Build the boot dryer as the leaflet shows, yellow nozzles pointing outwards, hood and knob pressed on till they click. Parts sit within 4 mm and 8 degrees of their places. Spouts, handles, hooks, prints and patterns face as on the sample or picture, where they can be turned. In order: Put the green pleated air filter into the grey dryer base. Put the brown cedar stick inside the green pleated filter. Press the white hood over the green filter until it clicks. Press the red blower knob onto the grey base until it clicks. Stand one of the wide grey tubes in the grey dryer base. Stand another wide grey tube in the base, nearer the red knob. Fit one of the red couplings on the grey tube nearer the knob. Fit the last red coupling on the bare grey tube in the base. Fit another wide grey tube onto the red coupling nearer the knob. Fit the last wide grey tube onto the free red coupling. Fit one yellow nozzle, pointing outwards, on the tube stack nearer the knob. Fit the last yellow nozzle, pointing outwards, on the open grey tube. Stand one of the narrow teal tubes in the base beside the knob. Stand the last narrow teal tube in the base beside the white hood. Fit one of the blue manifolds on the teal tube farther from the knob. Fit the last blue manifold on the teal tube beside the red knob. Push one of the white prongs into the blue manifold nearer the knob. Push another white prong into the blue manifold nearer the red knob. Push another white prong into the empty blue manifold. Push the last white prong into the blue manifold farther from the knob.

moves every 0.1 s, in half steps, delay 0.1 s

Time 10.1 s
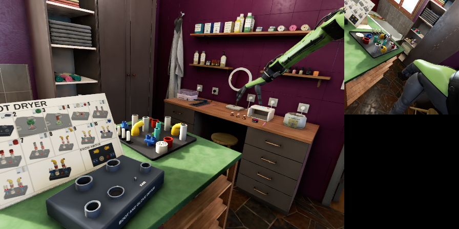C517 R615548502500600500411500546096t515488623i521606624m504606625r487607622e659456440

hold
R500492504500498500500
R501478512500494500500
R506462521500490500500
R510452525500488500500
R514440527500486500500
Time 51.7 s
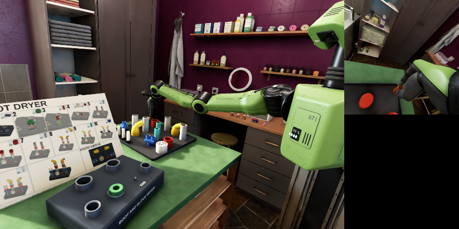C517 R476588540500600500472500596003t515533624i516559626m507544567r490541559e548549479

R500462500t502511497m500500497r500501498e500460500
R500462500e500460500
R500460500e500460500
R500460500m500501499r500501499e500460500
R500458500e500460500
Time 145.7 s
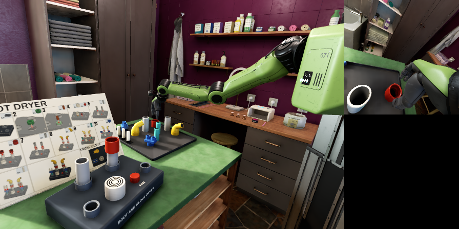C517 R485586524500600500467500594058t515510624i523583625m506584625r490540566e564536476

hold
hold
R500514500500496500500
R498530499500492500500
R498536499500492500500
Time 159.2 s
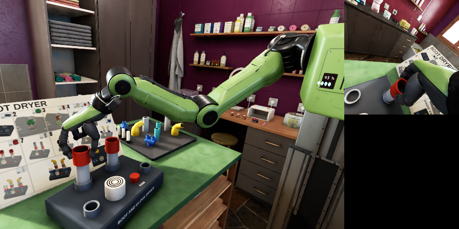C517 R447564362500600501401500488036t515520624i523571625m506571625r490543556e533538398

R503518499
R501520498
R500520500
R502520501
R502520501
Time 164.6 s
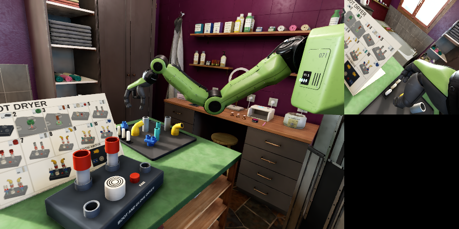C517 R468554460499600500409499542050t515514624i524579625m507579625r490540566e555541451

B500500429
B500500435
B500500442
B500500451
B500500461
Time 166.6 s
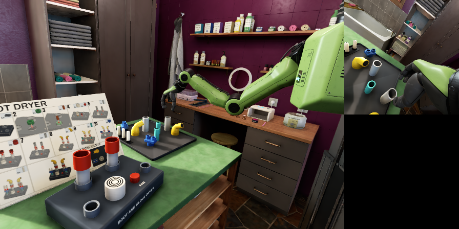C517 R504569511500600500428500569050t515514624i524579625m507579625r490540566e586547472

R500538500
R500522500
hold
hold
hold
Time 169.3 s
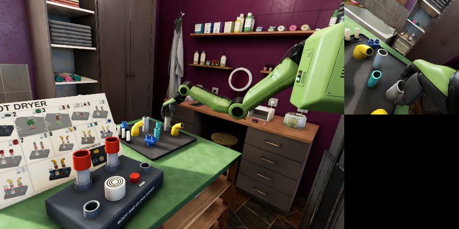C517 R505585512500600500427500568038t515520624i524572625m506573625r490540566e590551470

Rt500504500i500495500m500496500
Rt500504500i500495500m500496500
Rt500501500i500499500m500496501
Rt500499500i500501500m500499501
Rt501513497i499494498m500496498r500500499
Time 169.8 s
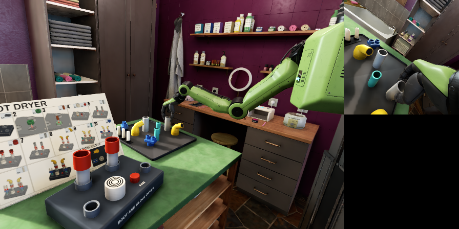C517 R504585512500600500427500568031t515522625i524568626m506568626r490540566e590551470

Rt502526493i498487497m499491496r500500497
R500496500t502525493m499490496
R500480500r500500497
R500460500500502500500i499487496m500489496r500500497
R495444496500500500500
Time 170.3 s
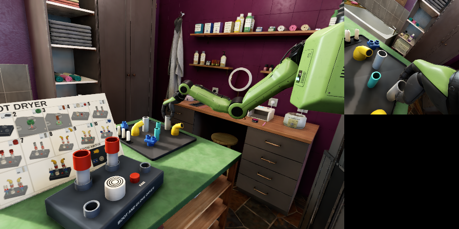C517 R504582512500600500427500568027t515525624i524567626m506568625r490541563e590551470

R491434487500498500500r500500497
R480426472500492500500
R470424456500484500500r500501497
R466422447500480500500
R467424446500480500500
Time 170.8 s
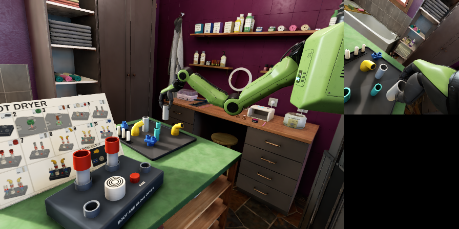C517 R500564505500600500422500562027t514525624i525566625m506568625r490541558e584547469

R467422444500480500500t503523493r500501498
R470424443500478500500
R471424441500478500500
R475428443500480500500
R479440452500484500500
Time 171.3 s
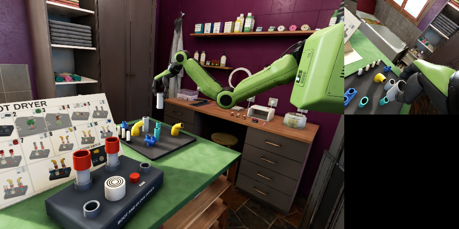C517 R492544490500600500411500547027t514525624i525566625m506568625r490542556e572538464

R486456464500488500500
R492476480
R496490494500498500500
hold
hold
hold
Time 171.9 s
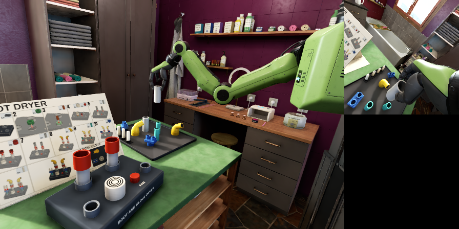C517 R489536484500600500408500540027t514525624i525566625m506568625r490542556e566533460

Rt504523493i497488496r500501500
R501502498
hold
hold
hold
B500500503
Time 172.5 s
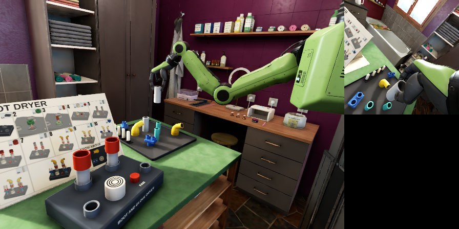C517 R489536484500600500408500540027t515525624i523567625m506568625r490543556e566533460

B500500512
B500500527
R497500496 B500500542
B500500554
R497500496 B500500563
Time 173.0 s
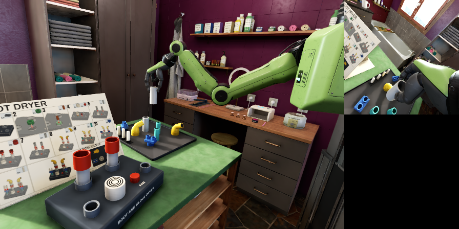C517 R483536474500600500406500533027t515525624i523567625m506568625r490543556e562533455

R499498497500500500500 B500500570
B500500575
B500500577
R501500498 B500500576
B500500572
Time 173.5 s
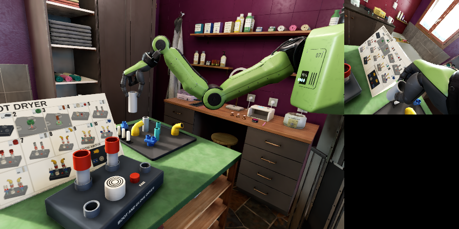C517 R466536431500600500400500508027t515525624i523567625m506568625r490543556e547533433

B500500566
B500500557
B500500545
R501500503 B500500532
Rt502523493 B500500518
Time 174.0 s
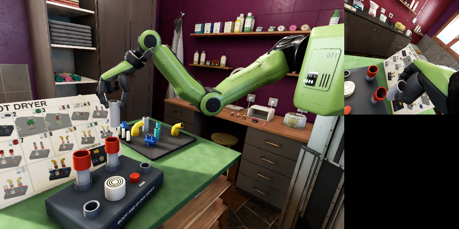C517 R461536391500600500401500485027t515525624i523567625m506568625r490543556e539533412

hold
R501500503
hold
hold
hold
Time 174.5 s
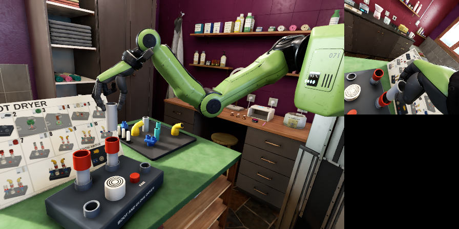C517 R461536386500600500402500482027t515525624i523567625m506568625r490543556e539533409

R499502502496506498500
R500504504494510499500
R499508506494512499500
R497512505494510499500
R498520504
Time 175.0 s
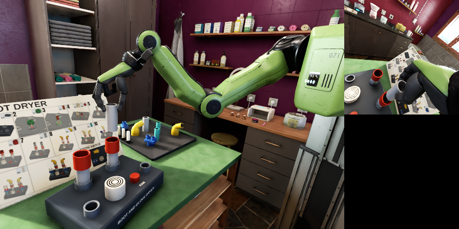C517 R461537387500600497401500488027t515525624i523567625m506568625r490543556e539534410

R500526500
R500524500500500500500
R500518500
R500510500t501523493
hold
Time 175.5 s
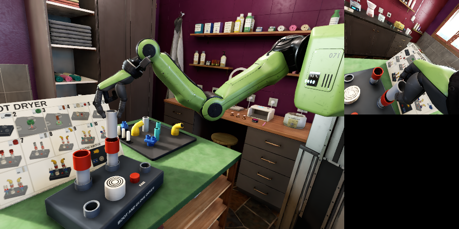C517 R460543387501600495400500491027t515525624i523567625m506568625r490543556e541537410

hold
hold
hold
R501500498502498501500
R502502496502496501500
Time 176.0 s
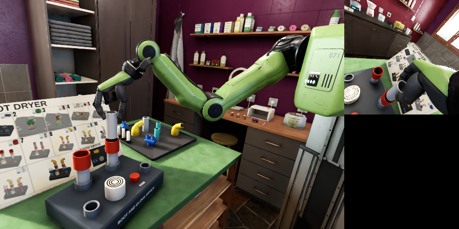C517 R460543387501600495400500490027t514525624i523566625m506568625r490543556e541537411

R502508496
R503510499
R502512501
R500510500
R500510500
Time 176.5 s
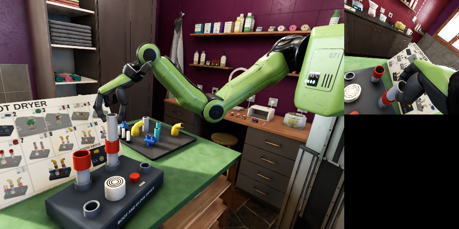C517 R461545387500600496401500489027t514525624i523566625m506568625r490543556e542538410

R500510500
R500514500t504526492i498487496m500488495
R500516500t504529490i498485495m500486494
R500518500t505532488i498484495m500485494
R500520500
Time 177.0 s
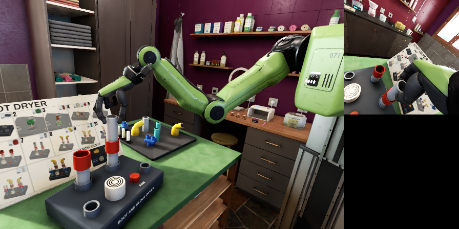C517 R461547386500600496401499489027t514525624i523566625m506568624r490543556e543539411

R499524502
R500526500m499485494
R500526500
R500526500
R500526500
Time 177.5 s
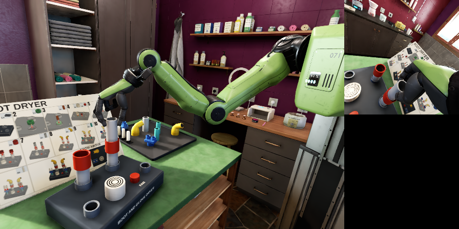C517 R461549387499600496401499489026t515526624i524566625m506568624r490543556e543540411

R500526500
R500528500
hold
R500520500
R499516502
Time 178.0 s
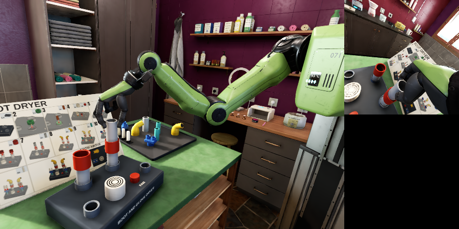C517 R461550386499600496401498489026t515526624i524566625m506568624r490543556e544541411

R499512502
R500508500
R500504500
hold
R500504500
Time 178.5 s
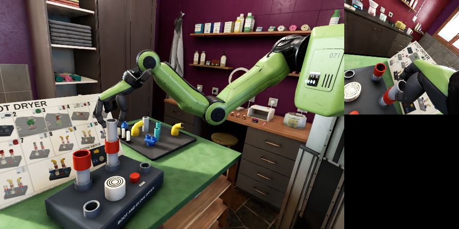C517 R461550386500600496401499489026t515526624i524566625m506568624r490543556e544541411

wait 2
R500502500t502516496i499491498m500492498
Rt500501500i500499500m500499500
Rt500499500i500501500m500501500
R502502501t500498500i500503500m500503500
Rt500497500i500504500m500504500
R500500500t500492500i500508500m500508500r500499502
Rt500493500m500507500r500498506
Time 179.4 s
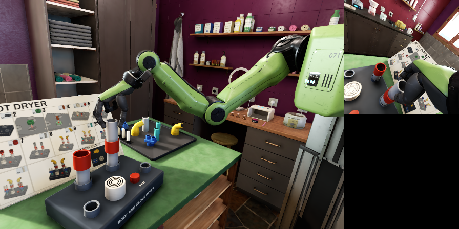C517 R461550387500600496401500489034t515522625i524570625m506572625r490543556e544541411

Rt500496500m500503500r500497507
Rr500498506
Rt500501500r500499504
R500488500t500498500i499503500m500502501r500500503
R500468500
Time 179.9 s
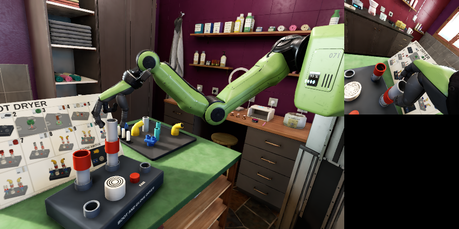C517 R461550387500600496401500489045t515517624i524576625m506576625r490540565e544541411

R498458513502502501500i500502500
R498464537503508499500m500501500
R494484566504516497500
R493506588504524497500
R493522601503530499500
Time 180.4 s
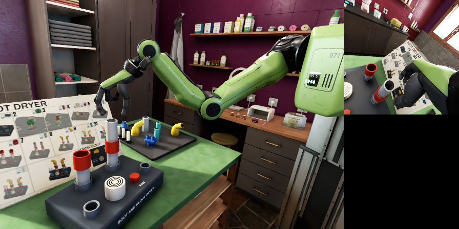C517 R460543396501600498400501497049t515514625i524579625m507579626r490540566e540537414

R494526604503534499500
R496526603501536498500
R498526599501536498500
R500524600500536500500
R503524599500536500500
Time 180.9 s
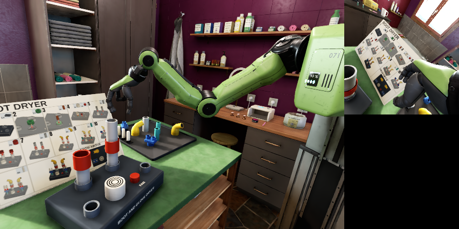C517 R459549423502600499404502528049t515514625i524579625m507579626r490540566e542540431

R504524600501534498500
R505524598501534498500
R508522597502536501500
R510522594502536501500
R511522595501534498500
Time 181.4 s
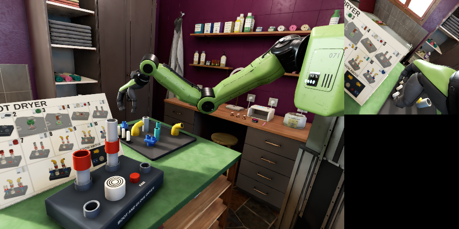C517 R460556448501600499418502558049t515514625i524579625m507579626r490540566e545539445

R512522593501536498500
R515522592502536501500
R518522591502536501500
R520522590502536501500
R521522588502534501500
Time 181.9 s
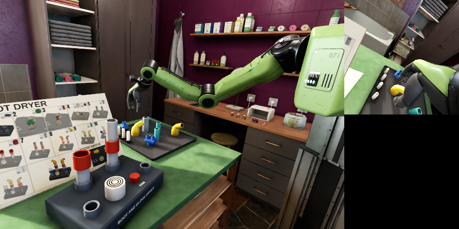C517 R464562472501600498441502581049t515514625i524579625m507579626r490540566e548537457

R523522589502534501500
R524522587502536501500
R527520582502534501500
R527520576502530501500
R525524563502524501500
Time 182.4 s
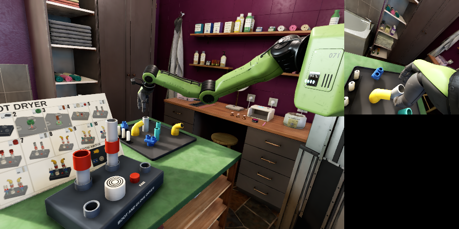C517 R470567495500600499469501595049t515514625i524579625m507579626r490540566e551533465

R520530545500518500500
R512534526
R506530510
R504522502502498501500
R501510498
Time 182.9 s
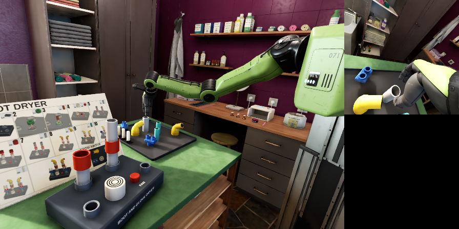C517 R473575504500600500480500598049t515514625i524579625m507579626r490540566e552533468

hold
hold
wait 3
R501498498
hold
hold
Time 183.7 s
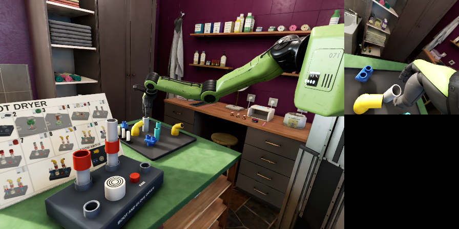C517 R473576503500600500479500598049t515514625i524579625m507579626r490540566e553534468

hold
R500514500500498500500
R498530499500494500500
R498536499
R498530499500496500500
R500524500500496500500
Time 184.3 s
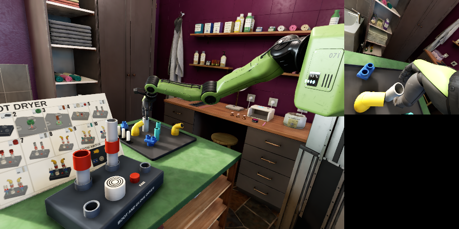C517 R473581503500600500476500597049t515514625i524579625m507579626r490540566e553535467

R500516500500496500500
R500508500
hold
hold
hold
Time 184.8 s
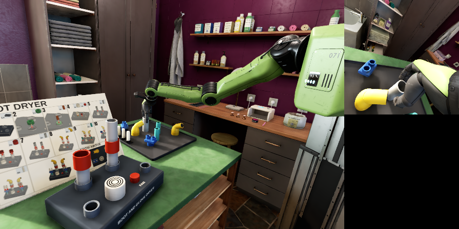C517 R473585503500600500474500597049t515514625i524579625m507579626r490540566e553536467

R501500498t500505500i500495500m500494500
hold
Rt500505500i500495500m500494500
Rt500505500i500495500m500494500
Rt500504500i500495500m500494500
Rt500505500i500495500m500494500
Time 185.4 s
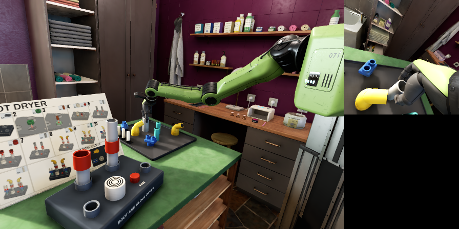C517 R473585503500600500474500597035t515521625i524572625m507570626r490540566e554536467

Rt500505500i500495500m500494500
Rt500500499i500495500m500499500
Ri500494500m500500499
Rt501514497i499495498m499493497r500500499
Rt502527493i498491497m499487495r500500497
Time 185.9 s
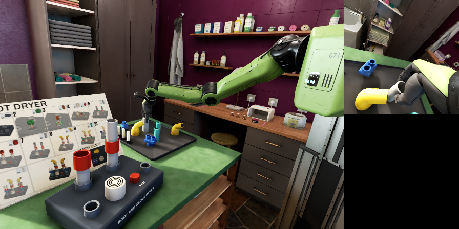C517 R473585503500600500474500597031t515520624i524565626m507567626r490540566e554536467

Rt503528493
R500496500t502525493i498490497r500500497
R500476500500504500500r500500497
R500452500500508500500
R500430500500510500500r500500497
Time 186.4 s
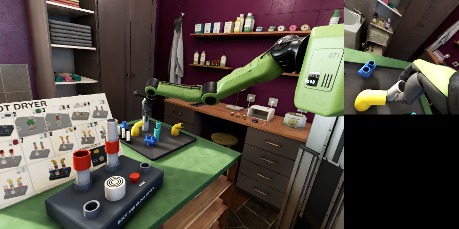C517 R473582503500600500476500597027t515524624i523566625m506567625r490540561e553535467

R497416496
R491408482500498500500m500487495r500501497
R483408463498488499500
R473424442498476499500
R466442428498466499500r500501498
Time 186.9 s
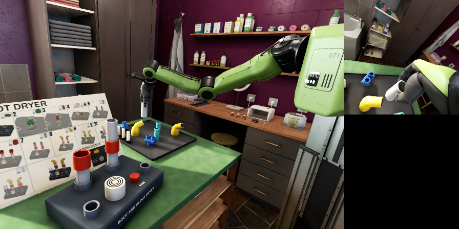C517 R470559498500600499473501596027t515524624i523566625m506567625r490541558e550530468

R465456421498464499500
R465464418498464499500
R467470417498464499500
R468470415500462500500
R467472413499462502500
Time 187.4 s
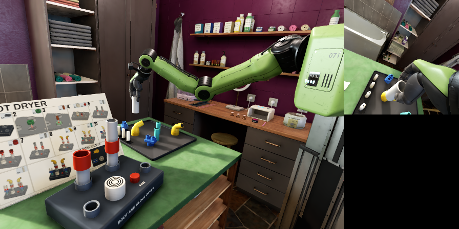C517 R461549477501600498443502582027t515524624i523566625m506567625r490542556e544529460

R468474411499464502500
R469476409498464499500
R472476406498464499500
R474476403499464502500
R475478401499464502500
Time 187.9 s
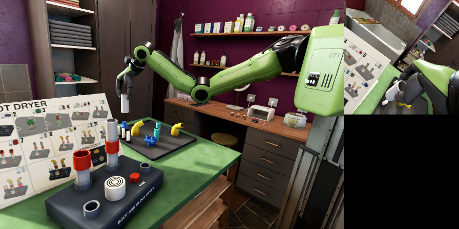C517 R454542454501600498419503559027t515524624i523566625m506567625r490542556e538529448

R476480399500464500500
R478480396500464500500
R480482392500464500500
R480484390499464502500t501524493r500501500
R485486390499464502500
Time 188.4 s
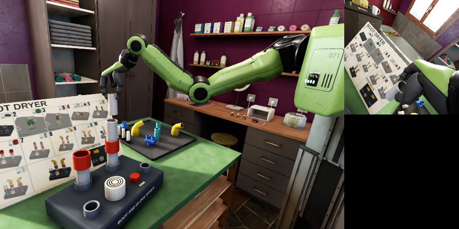C517 R448537427502600498404502529027t515524624i523566625m506567625r490542556e533526433

R488486389500466500500
R490488388500466500500
R493490387499466502500
R497494387499468502500
R499494388499468502500
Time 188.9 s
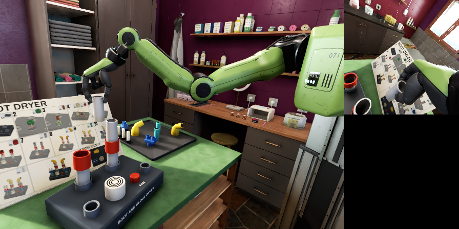C517 R445535398502600499400502498027t514524624i523566625m506567625r490543556e531521416

R504496388501470503500
R507498390501470503500
R510504398502472501500
R511508410500476500500
R509520431499484502500
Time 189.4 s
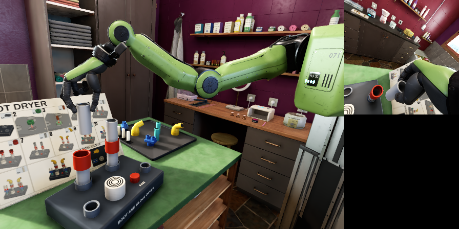C517 R446535370501600500404501471027t514524624i523566625m506567625r490543556e531515401

R507530454499488502500
R507534477
R504528493
R500516500
hold
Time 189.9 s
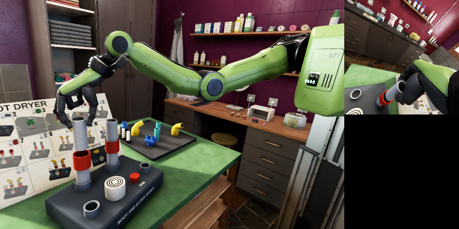C517 R447542362500600500407500464027t514524624i523566625m506567625r490543556e533517397

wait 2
R501500498
R502500496502496501500
R502504496
R501508498
R500510500
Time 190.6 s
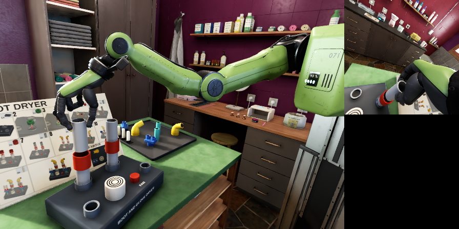C517 R447542362500600501407500463027t514524624i523566625m506567625r490543556e534517396

R500510500
R500510500
R500510500
R500510500
R502510501
